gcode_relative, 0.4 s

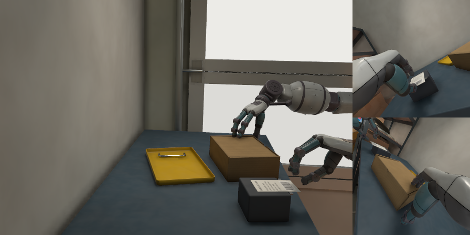R 491 -357 78, 26 25 -93, 67 64 36, 111, tips 21 -8 153, 30 123 154, 6 124 155. L 440 120 111, 69 4 -73, -72 -5 -69, 27, tips 22 -34 153, 30 -82 155, 6 -82 154. Base. Camera 780 1004 455, 0 -98 -22, -100 0 2

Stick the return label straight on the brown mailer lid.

T1 G91 G1 X0.0 Y0.0 Z0.0 A0.0 B0.0 C0.0 S96.3
T2 G91 G1 X22.8 Y1.4 Z-22.5 A0.0 B-0.9 C0.0 S27.8
